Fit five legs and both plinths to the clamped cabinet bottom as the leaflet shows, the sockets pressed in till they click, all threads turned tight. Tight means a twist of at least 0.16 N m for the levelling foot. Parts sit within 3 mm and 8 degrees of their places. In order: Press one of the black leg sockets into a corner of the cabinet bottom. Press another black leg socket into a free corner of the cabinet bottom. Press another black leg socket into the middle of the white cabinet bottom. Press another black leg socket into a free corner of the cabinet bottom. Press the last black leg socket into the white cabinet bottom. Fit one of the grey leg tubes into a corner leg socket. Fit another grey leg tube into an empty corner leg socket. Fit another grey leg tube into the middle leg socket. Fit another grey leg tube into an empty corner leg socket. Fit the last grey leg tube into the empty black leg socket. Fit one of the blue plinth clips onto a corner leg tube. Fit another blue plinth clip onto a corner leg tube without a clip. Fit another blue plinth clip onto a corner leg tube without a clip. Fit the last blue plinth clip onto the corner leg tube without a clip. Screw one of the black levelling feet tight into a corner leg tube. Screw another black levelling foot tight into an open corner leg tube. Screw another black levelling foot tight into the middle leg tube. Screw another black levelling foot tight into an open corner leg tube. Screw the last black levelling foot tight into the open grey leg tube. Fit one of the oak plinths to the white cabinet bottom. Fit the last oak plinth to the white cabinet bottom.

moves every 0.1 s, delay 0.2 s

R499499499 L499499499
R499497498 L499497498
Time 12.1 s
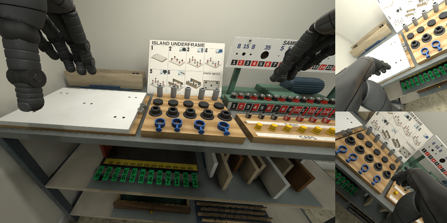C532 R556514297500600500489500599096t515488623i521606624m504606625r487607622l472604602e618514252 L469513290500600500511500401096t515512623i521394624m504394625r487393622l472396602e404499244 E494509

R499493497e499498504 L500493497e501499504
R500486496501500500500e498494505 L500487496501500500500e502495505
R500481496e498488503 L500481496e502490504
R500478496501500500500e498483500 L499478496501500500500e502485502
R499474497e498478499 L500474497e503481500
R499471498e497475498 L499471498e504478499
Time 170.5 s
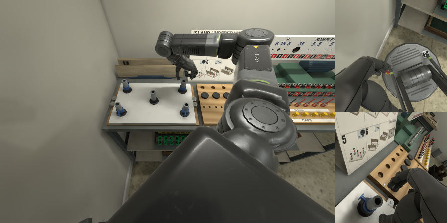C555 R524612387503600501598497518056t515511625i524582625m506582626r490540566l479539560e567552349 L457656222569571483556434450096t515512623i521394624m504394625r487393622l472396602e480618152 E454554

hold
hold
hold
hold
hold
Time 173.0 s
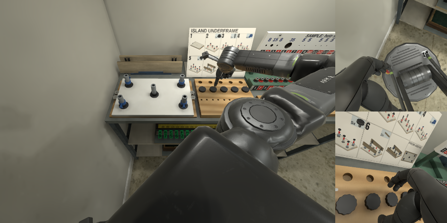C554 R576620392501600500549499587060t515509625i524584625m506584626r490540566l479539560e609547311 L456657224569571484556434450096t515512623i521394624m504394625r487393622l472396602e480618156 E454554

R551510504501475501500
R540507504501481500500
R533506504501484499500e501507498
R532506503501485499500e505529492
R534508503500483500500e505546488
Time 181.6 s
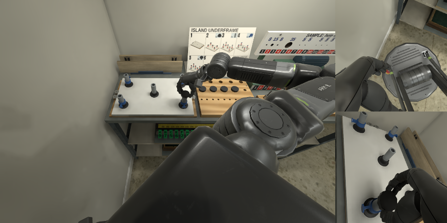C555 R524616364498600499426499567038t515519624i524571625m506571626r490543556l478542551e609554311 L457656224568571484556434450096t515512623i521394624m504394625r487393622l472396602e479618156 E454554

R499500500500550499500e485505528
R499500500499554499500
R499501500499558499500
R499501500499560499500
R499500500500563499500
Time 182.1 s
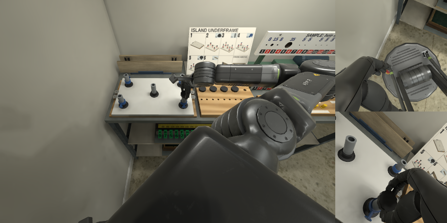C555 R524616364497600500497500600038t516518624i524571625m506571626r490543556l478542551e604557321 L456656224568571484556434450096t515512623i521394624m504394625r487393622l472396602e479618156 E454554

R499501499499564499500
R499500499499565498500
R498500499499565498500
R498500499499549498500
R498500499499525499500
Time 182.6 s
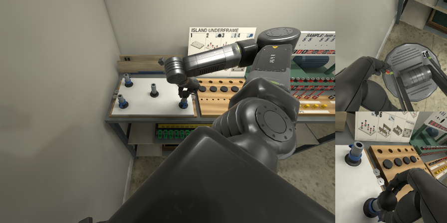C555 R524616363499600502585500553038t516518624i524571625m506571626r490543556l478542551e580548345 L457656224568571484556434450096t515512623i521394624m504394625r487393622l472396602e480618155 E454554

hold
R499500499499501500500
R498500500
Rt501512498i499494499m500494499
Rt500503500i500499500m500499500
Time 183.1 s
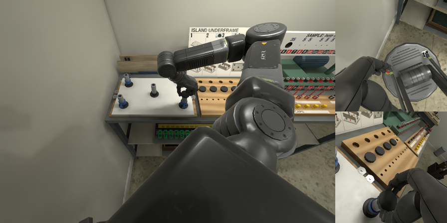C555 R524616363500600502597500523038t516518624i524571625m506571626r490543556l478542551e572547350 L457656224568571484556434450096t515512623i521394624m504394625r487393622l472396602e480618155 E454554

R498500500500499500500t500499500i500501500m500501500
R498500500500498500500t500499500i500501500m500501500
R498500500499495500500t500498500i500502500m500502500
R499500500499488500500t500498500i500502500m500502500
R499499501499477500500t500494500i500508500m500509500r500499502l500499501e512500495
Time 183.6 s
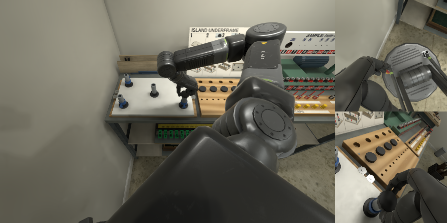C555 R524617363500600502597500524042t516516625i524573626m506573626r490543556l478542551e572547350 L457656224569571484556434450096t515512623i521394624m504394625r487393622l472396602e480618155 E454554

R499499501499460500500r500498505l501497503
R498498501499445500500t500498500r500499504l500499504
R499499500499438500500r500498507l500499503
R499499500500436500500i499500500l501499506
R498499500500437500500t499501500e557521443
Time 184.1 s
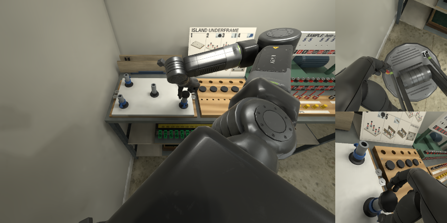C555 R524617363499600499567501575055t516511625i524581626m506582626r490542560l478540554e580549345 L457656224569571484556434450096t515512623i521394624m504394625r487393622l472396602e480618155 E454554

R498499500501439501500r500500502
R497499500501442501500
R498499500501446501500r500500501
R498499500500450500500
R499499501500455501500
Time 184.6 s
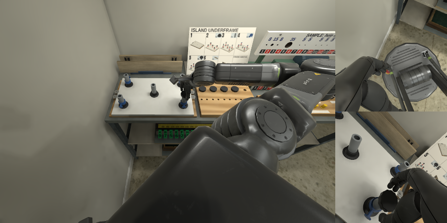C555 R523617363500600499472501596054t515512625i523581626m506582626r490540565l479539559e604556321 L457656224568571484556434450096t515512623i521394624m504394625r487393622l472396602e479618156 E454554

R499499501500457501500e506489490
R499498501500459501500
R498498501500459501500e499498504
R498499500500460501500
R498499500500458500500
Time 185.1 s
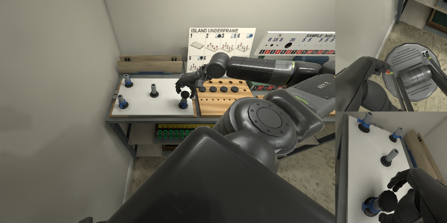C554 R523617363501600499415501552054t515512625i523581626m506582626r490540566l479539559e609553313 L456657224568571484556434450096t515512623i521394624m504394625r487393622l472396602e479618156 E454554

R498499499500453500500
R498499499500448500500
R498499499500443500500
R498499499500439500500
R499500499500437500500
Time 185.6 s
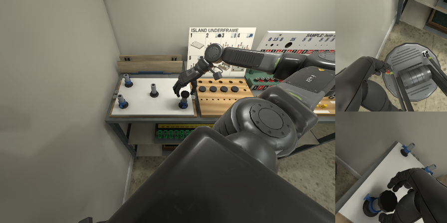C555 R523617363501600500402501478054t515512625i523581626m506582626r490540566l479539559e603553322 L456656224568571484556434450096t515512623i521394624m504394625r487393622l472396602e479618155 E454554

R499500499500436500500
R499500500500435500500
R499499500500436500500
R500500500500435499500e462494527
R500500500501435499500
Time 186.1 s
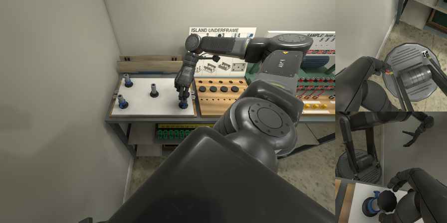C555 R523617363500600500471500404054t515512625i523581626m506582626r490540566l479539559e586550340 L457657224569571484556434450096t515512623i521394624m504394625r487393622l472396602e480618155 E454554

R500499500501436499500
R500500500501438499500e479495512
R499499500500458499500
R498499501500480499500
hold
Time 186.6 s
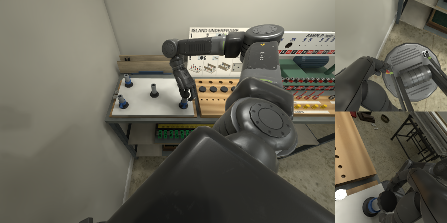C555 R524617363499600501568501427054t515512625i523581626m506582626r490540566l479539559e571548350 L457657224568571484556434450096t515512623i521394624m504394625r487393622l472396602e480618155 E454554

hold
R499500500
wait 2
R499500499
hold
R499499499
hold
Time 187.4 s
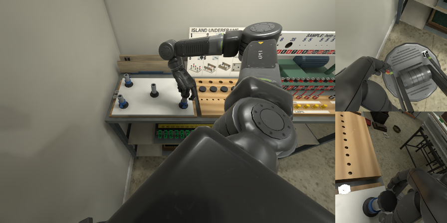C555 R524617363500600501574500433054t515512625i523581626m506582626r490540566l479539559e570547351 L457656224569571484556434450096t515512623i521394624m504394625r487393622l472396602e480618155 E454554

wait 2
Rt500505500i500495500m500494499
R498500500
Ri500495500m500494500
R498499500500501500500t500504500i500495500m500495500
R499499500500502500500t500504500i500494500m500495500
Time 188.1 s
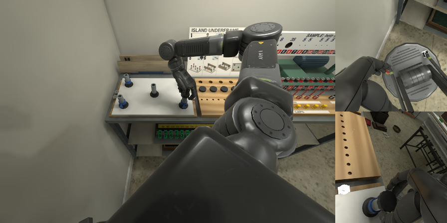C555 R524617363500600501574500433045t515516625i523577626m506577625r490540566l479539559e570547351 L457656224568571484556434450096t515512623i521394624m504394625r487393622l472396602e480618155 E454554

R499499500500505500500t500504500i500494500m500495500
R499500500500514500500t500499500i500499500m500498500
R498500500500526500500t501508499i500497499m500498499
R498500500500542500500t502515497i499494498m500495498r500500497l500500498
R498499500500554500500t502521495i499491498m500492497l501500497
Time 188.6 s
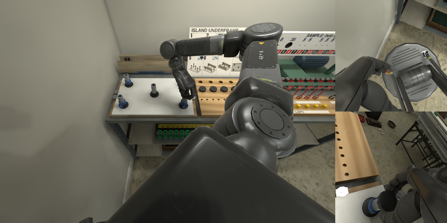C555 R524617363500600501565500424041t514517625i524573626m506572626r490540566l479539559e570548350 L457656224568571484556434450096t515512623i521394624m504394625r487393622l472396602e480618155 E454554

R499499500500562500500t502519496r500500497
R499499500500562500500t502519496i499490498m499491497r500500497l501501497
R498499500500563500500i499489498r500500497
R498499500500563500500l500500498
R498499500500563500500t503519496r500500497l500500498e541507462
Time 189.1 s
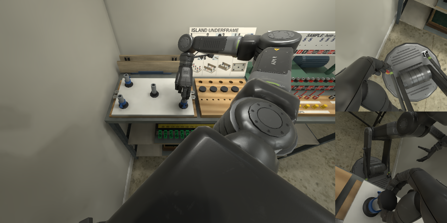C555 R524617363501600500478501402038t514519624i524573625m506572625r490540562l480539556e581550344 L457656224568571484556434450096t515512623i521394624m504394625r487393622l472396602e480618155 E454554

R498499500501563500500
R498499500501563500500e539510454 Le500502500
R498499500501561501500m500491498r500501498l500501498
R498499500501556501500
R498499500501548500500e519497470
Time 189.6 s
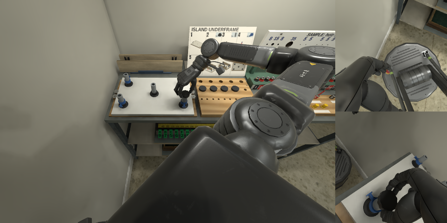C555 R524616363502600499404501471038t514519624i524572625m506572625r490540558l479539553e600552327 L457656224568571484556434450096t515512623i521394624m504394625r487393622l472396602e480618155 E454554

R498499500500544500500r499501499l500501499
R498499500500542500500e510497483
R499499499500541500500e507503487
R498500499500540500500t503519496r500502499l500501500
R499500500500542500500e500511499 Le501499499
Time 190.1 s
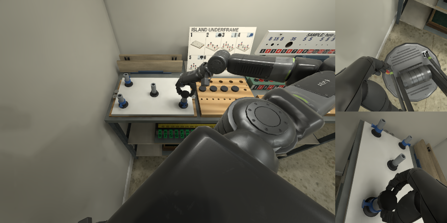C555 R523617363501600499412501547038t514519624i524572625m506572625r490542557l478541551e608552314 L456656224568571484556434450096t515512623i521394624m504394625r487393622l472396602e479619155 E454554

R499499500500544500500
R499499501500546500500
R498500500500550499500
R498500500500556499500
R498500500500560499500
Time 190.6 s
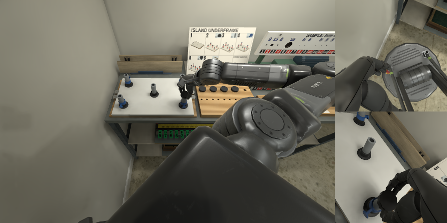C555 R523617363499600499465501594038t515519624i524572625m506572625r490543556l478542551e607555315 L456656224568571484556434450096t515512623i521394624m504394625r487393622l472396602e479618155 E454554

R499500500499562499500
R500500500499563499500
R500500500499564499500
R499499499499564498500e451487534 Le501500499
R499499499499561499500
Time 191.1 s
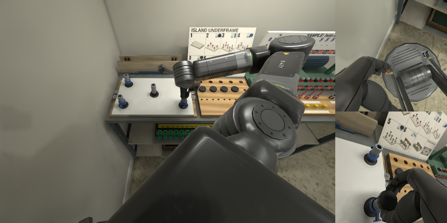C555 R524617363498600500560501580038t515519624i524572625m506572625r490543556l478542551e588551339 L457656224568571484556434450096t515512623i521394624m504394625r487393622l472396602e479618155 E454554

R498499499499543499500
R498499499499520499500
hold
R499499499
R499499499499500500500
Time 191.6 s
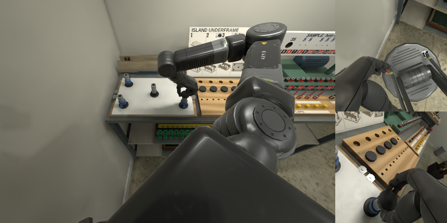C555 R524617363499600501597500523038t515519624i524572625m506572625r490543556l478542551e572547349 L457656224568571484556434450096t515512623i521394624m504394625r487393622l472396602e480618155 E454554

R498499500t502511499i499494499m500495499
Rt500501500i500499500m500499500
R498499500500499500500t500499500i500501500m500501500
R499499500500498500500t500499500i500502500m500502500
R499499500500494500500t500499500i500502500m500502500
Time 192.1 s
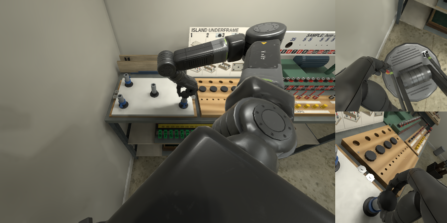C555 R524617363500600500597500523040t515518625i524573626m506572625r490543556l478542551e572547349 L457656224568571484556434450096t515512623i521394624m504394625r487393622l472396602e480618155 E454554

R499500500500486500500t500498500i500503500m500503500
R498500500500473500500t500494500i500507500m500507500r500499502l500499501
R499500500500456500500t500495500r500498506l501498505
R499499500500443500500t500497500r500499504l500499503
R499499500500437500500r500498506l501498505
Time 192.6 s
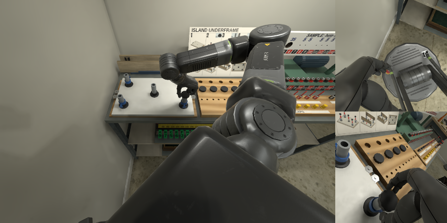C555 R524617363499600500588501547050t515514625i524579626m506578626r490543557l478541552e575548348 L457656224569571484556434450096t515512623i521394624m504394625r487393622l472396602e480618155 E454554

R498499500500436500500r500499505l500499504
R498499500500436500500i499500500e557517441
R498499500501439501500
R497499500501443501500r500500501l501500501
R498499500501447501500l501500501
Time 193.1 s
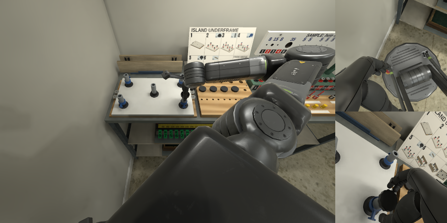C555 R524617363500600498505502600054t515512625i524581626m506581626r490540565l478539558e597553331 L457656224569571484556434450096t515512623i521394624m504394625r487393622l472396602e479618155 E454554

R498499501500451501500
R499499501500456501500
R498499501500459501500e504490491
R499499501500460501500
R498498501500460501500e498499504
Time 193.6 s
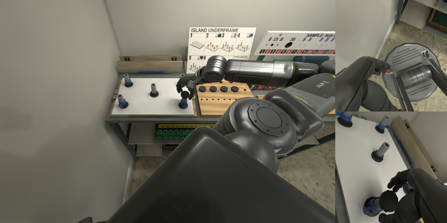C555 R523617363501600499429501571054t515512625i523581626m506581626r490540566l479539559e608553313 L456656224569571484556434450096t515512623i521394624m504394625r487393622l472396602e479618156 E454554

R498499500500460500500
R498499500500457500500
R498500499500452500500
R498499499500447501500
R498499499500442500500
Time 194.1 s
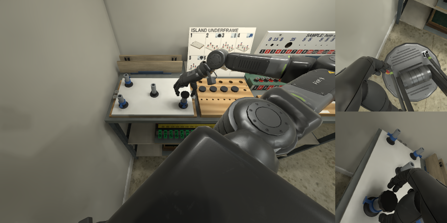C555 R523617363501600499401501510054t515512625i523581626m506581626r490540566l479539559e606552317 L456656224568571484556434450096t515512623i521394624m504394625r487393622l472396602e479618155 E454554

R498499499500438500500
R498499499500435500500
R499499499500435500500
R499499500500435500500
R500500500500435499500e461495531
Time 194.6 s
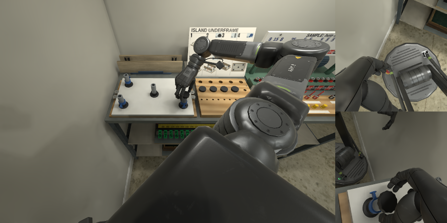C555 R523617363500600500437500422054t515512625i523581626m506581626r490540566l479539559e593551334 L457656224569571484556434450096t515512623i521394624m504394625r487393622l472396602e479618155 E454554

R500500500501435499500
R500499500501436499500
R500500500500436499500e474495515
R499500500500439499500
R499499501500459499500
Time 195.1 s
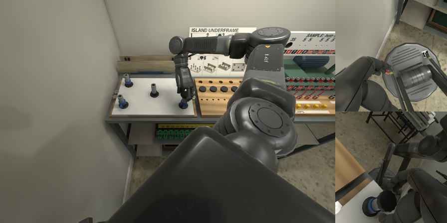C555 R524617362499600500539501408054t515512625i523581626m506581626r490540566l479539559e575549348 L457656224568571484556434450096t515512623i521394624m504394625r487393622l472396602e480618155 E454554

hold
R499500500501497500500
hold
hold
hold
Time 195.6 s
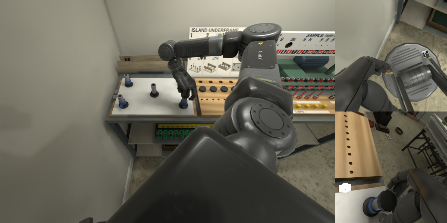C555 R524617363500600501577501436054t515512625i523581626m506581626r490540566l479539559e570548351 L457656224568571484556434450096t515512623i521394624m504394625r487393622l472396602e480618155 E454554

Rt500505500i500495500m500495500
hold
R499499500500501500500i500495500m500495500
Rt500504500i500495500m500495500
R499499500500502500500t500504500i500494500m500495500
R499500500500505500500t500504500i500494500m500495500
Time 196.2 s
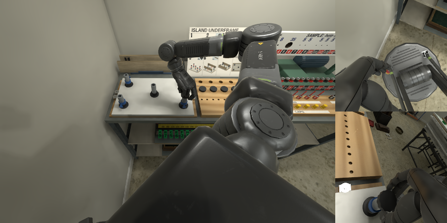C555 R524617363499600501576501435044t515516625i523576626m506576626r490540566l479539559e570548350 L457656224568571484556434450096t515512623i521394624m504394625r487393622l472396602e480618155 E454554

R499500500500515500500t501500500i500499500m500494500
R498500500500526500500t501506499i500498499m500498499
R498500500500542500500t502513498i500495499m500496498r500500498l500500498
R498500500500554500500t502521496i499491498m500493497r500500497
R499499500499562500500t502518496l501500497
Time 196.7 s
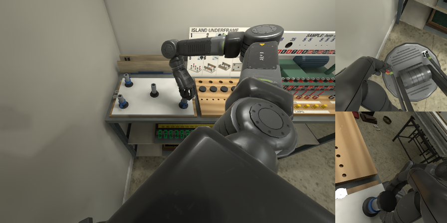C555 R524617363500600501559501419040t514517625i524573625m506572626r490540566l479539559e571549350 L457656224568571484556434450096t515512623i521394624m504394625r487393622l472396602e480618155 E454554

R499499500499563500500t503519496i499490498m500492497r500500497
R499499500500564500500t503518496r500500497l501501498
R498500500500564500500l500500498
R498500500500564500500r500500497l500500498e542504462
R498500500500564501500
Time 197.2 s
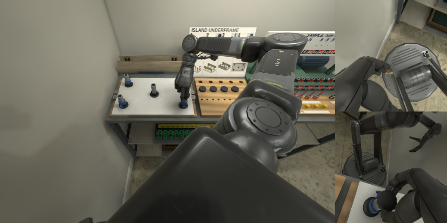C555 R524617363501600501461501408038t514519624i524572625m506572625r490540561l479540555e584550342 L457656224568571484556434450096t515512623i521394624m504394625r487393622l472396602e480618155 E454554

R498500500501564500500t504518497r500501497l500501498e540508454 Le500501500
R499499500501563500500
R498499499500556501500
R498500499500549501500i498490498r499501498l500501498
R498500500501544500500e515495476
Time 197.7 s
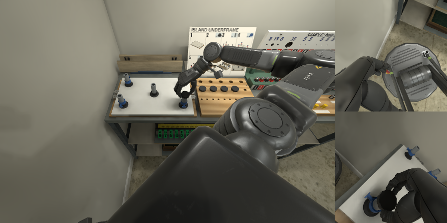C555 R523617363501600500401501489038t515519624i525572625m506572625r490541558l479540553e602552324 L457656224568571484556434450096t515512623i521394624m504394625r487393622l472396602e479618155 E454554

R498499500501541500500
R498500499500540500500t503518496r500502499e508503486
R498500499500539500500
R498500500500541500500
R498500500500542500500e497510506 Le500499499
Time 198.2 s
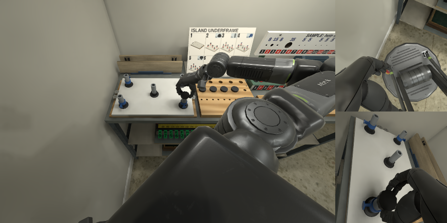C555 R523618363501600499418501557038t515519624i524572625m506571625r490543556l478541551e608551314 L456657224569571484556434450096t515512623i521394624m504394625r487393622l472396602e479618155 E454554

R498500500500544500500
R499500500500549500500
R499500500500555499500
R499500500500559499500
R499500501499562499500
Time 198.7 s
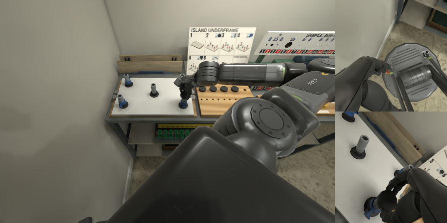C554 R523617363499600499478501598038t515519624i524572625m506571625r490543556l478541551e606554318 L456656224568571484556434450096t515512623i521394624m504394625r487393622l472396602e479618155 E454554

R499500500499564499500
R499500500499564498500
R499500499499565498500e449489537
R500500498499564498500e457488527 Le504500501
R499499498499548499500
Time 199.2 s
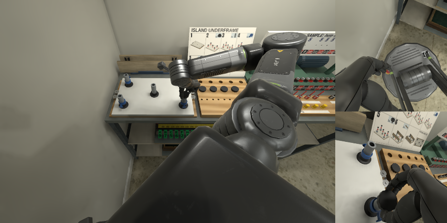C555 R524618364498600500572501569038t515519624i524572625m506571625r490543556l478541551e584550342 L457656224568571484556434450096t515512623i521394624m504394625r487393622l472396602e479618155 E454554

R499499499499524499500
R499499499499507499500
hold
hold
Rm500493499
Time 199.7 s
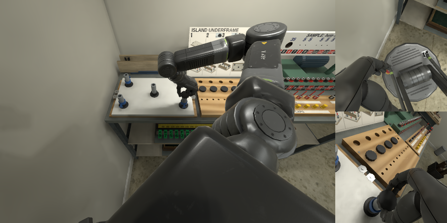C555 R524618363499600501597501523038t515519624i524572625m506571625r490543556l478541551e572547349 L457656224568571484556434450096t515512623i521394624m504394625r487393622l472396602e480618155 E454554

Rt502508499i499495499m500497499
Rt500499500i500501500m500500499
R499499500500498500500m500501500
R499499500500496500500t500499500i500502500m500502500
R498499500500489500500t500498500i500502500m500502500
R498500501500480500500t500497500i500503500m500503500
R499500501500462500500t500494500i500506500m500507500r500499502l501498502
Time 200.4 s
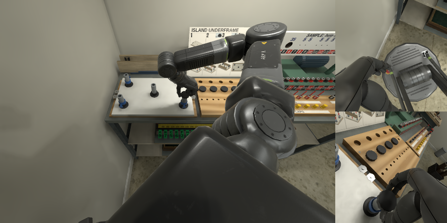C555 R524617363499600500597501525042t515517624i524574626m506573625r490543556l478541551e572547349 L457656224568571484556434450096t515512623i521394624m504394625r487393622l472396602e480618155 E454554

R499500500500446500500t500496500r500498506l500498505
R499499499500437500500r500498504l500499504
R498499499500435500500r500498507l500500503
R498499500500435500500l500501503
R498499500501436501500r500499505
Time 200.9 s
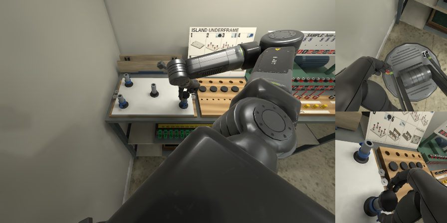C555 R524618363499600499560501580053t515512624i524581626m506580625r490541560l478539555e585550342 L457656224569571484556434450096t515512623i521394624m504394625r487393622l472396602e480618155 E454554

R498499501501439501500r500500502l500500502e542494445 Le501500500
R498499500501444501500r500500501e526475460
R498499501500450500500l501500501e513464478
R498498501500459501500l501500501e505465488
R498498501500467501500e500467496
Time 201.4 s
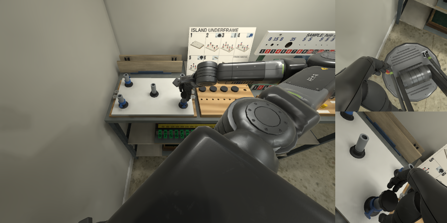C555 R523618363501600499462501593054t515512624i524581625m506581625r490540566l478540558e605550319 L456656224568571484556434450096t515512623i521394624m504394625r487393622l472396602e480618156 E454554

R499499500500471501500l500499501e494470502
R499499500500472501500
R499499501500472500500
R499499501501472500500
R498499500500472500500
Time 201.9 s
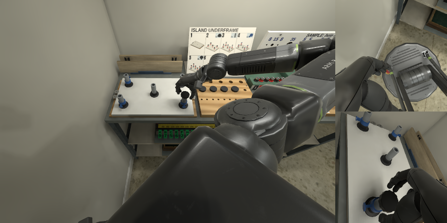C555 R523618363501600499417501556054t515512624i524581625m506581625r490540566l479539559e605535318 L457656224568571484556434450096t515512623i521394624m504394625r487393622l472396602e480618156 E454554

R498500499500472500500
R498499499500469500500
R498499499500460500500
R498499499500451500500
R497499499500443500500
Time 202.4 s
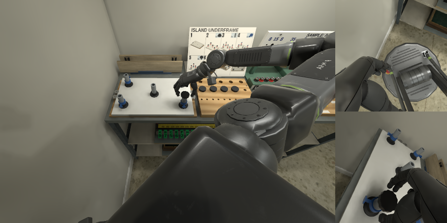C555 R524618363501600500401501512054t515512624i524581625m506581625r490540566l478539559e603539321 L457656224568571484556434450096t515512623i521394624m504394625r487393622l472396602e480618156 E454554

R498500500500438500500
R498499500500452500500
R499499500499474500500
hold
hold
